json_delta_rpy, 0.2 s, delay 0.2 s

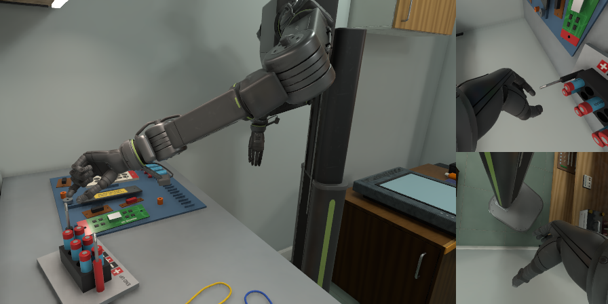R 87 -249 864, -5 -60 -80, 10 79 -60, 81, tips 13 -10 103, 18 89 104, 3 90 105, -11 90 102, -24 88 86. L 554 462 1011, 54 67 -51, -78 63 -1, 13, tips 13 -22 104, 13 -57 105, 6 -37 62, -8 -34 56, -18 -33 50. Base. Camera 298 1018 1285, -6 -95 -31, -100 5 3

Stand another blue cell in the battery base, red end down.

{"left": {"position": {"x": -6.5, "y": -29.5, "z": -0.4}, "rotation": {"roll": -0.2, "pitch": 0.2, "yaw": -1.3}, "grip": 0.20, "thumb": {"thumb_x": 0.0, "thumb_y": 1.4, "thumb_z": 0.0}, "index": {"index_x": 0.0, "index_y": -1.1, "index_z": 0.0}}}
